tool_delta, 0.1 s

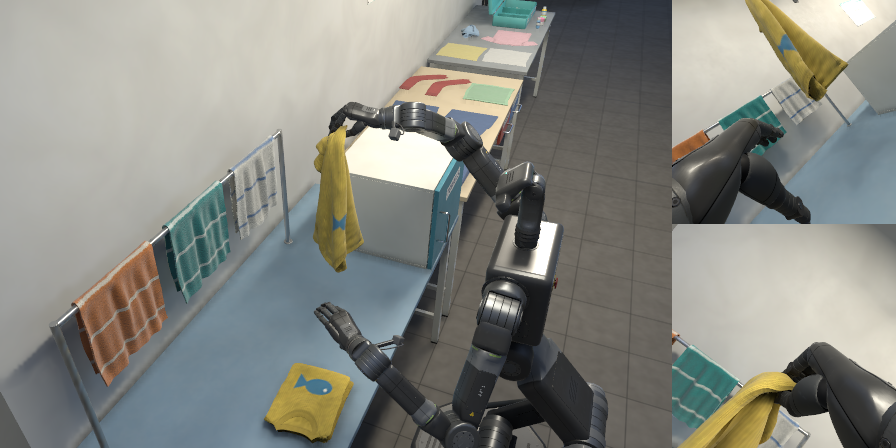R -14 724 1456, -68 71 17, -69 -71 17, 2, tips 15 37 125, 22 54 127, 2 54 128, -12 47 122, -28 49 109. L -21 1176 1160, -37 71 61, 36 71 -61, 96, tips 15 12 123, 21 -106 124, 4 -106 125, -13 -107 122, -28 -104 102. Base. Camera 1439, -1 58 82, 100 2 0

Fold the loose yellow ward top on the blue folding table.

R502515481499500500498t507548471i496470484m504480489r500501500l500500500 B500500500
